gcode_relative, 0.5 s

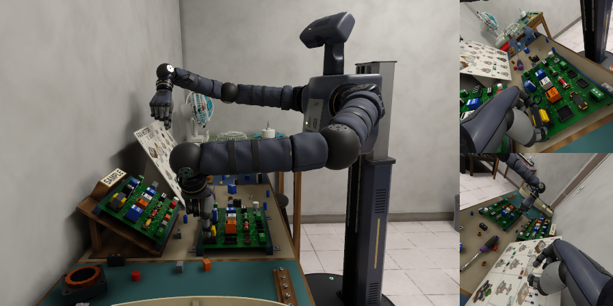R 646 -101 263, 0 0 -100, 17 98 0, 8, tips 15 31 124, 15 63 126, 7 44 74, -10 40 66, -21 39 59. L 545 354 57, -5 6 -100, 17 99 5, 24, tips 16 -20 124, 15 -72 125, 7 -45 63, -10 -43 56, -22 -42 51. Base. Camera 594 1064 401, -15 -97 -21, -99 16 -3

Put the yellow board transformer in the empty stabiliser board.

T2 G91 G1 X-3.0 Y3.4 Z-0.2 A-2.8 B-2.5 C0.1 S8.1
